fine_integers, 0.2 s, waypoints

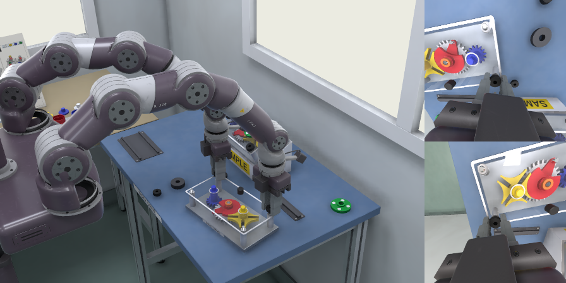R 546 -264 81, 0 0 -100, -13 99 0, 24. L 511 -51 79, -1 0 -100, 18 98 -1, 24. Base. Camera -114 -1154 998, 41 74 -54, 86 -51 -4
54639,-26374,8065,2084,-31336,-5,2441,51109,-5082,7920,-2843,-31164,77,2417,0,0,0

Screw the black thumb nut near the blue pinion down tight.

54631,-26270,8064,1413,-31363,-21,3641,51158,-5059,7925,-3366,-31158,279,3617,-4,2,0
